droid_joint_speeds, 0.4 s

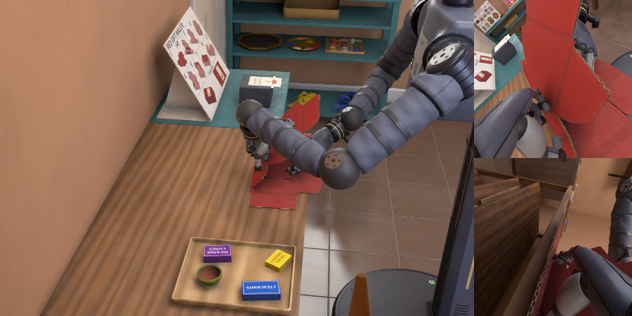R joints 14 40 -68 114 -36 -26 -1, 427 -29 815, 88 5 -46, -2 100 7, 96, tips 14 -9 123, 24 102 125, 7 104 125, -10 40 66, -22 39 60. L joints 48 24 -56 82 75 -78 -53, 509 60 844, -1 12 -99, 11 99 12, 28, tips 17 -17 107, 16 -77 107, 6 -44 75, -10 -40 66, -22 -39 60. Torso joints 728. Base. Camera 361 1552 1763, 13 -85 -51, -99 -15 0

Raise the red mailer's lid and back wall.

[0.00, 0.00, 0.00, 0.00, 0.00, 0.00, 0.00, 0.02, -0.002, 0.001, 0.001, 0.000, 0.005, -0.004, 0.000, 0.000, 0.000, 0.000, 0.000, 0.000, 0.000, 0.000, 0.000, -0.03, 0.03, -0.01, 0.08, -0.05, 0.04, 0.02, 0.70, 0.000, 0.000, 0.000, 0.000, 0.000, 0.000, 0.000, 0.000, 0.000, 0.000, 0.000, 0.000, 0.000, 0.000, 0.000, 0.000, 0.000, 0.000, 0.000]
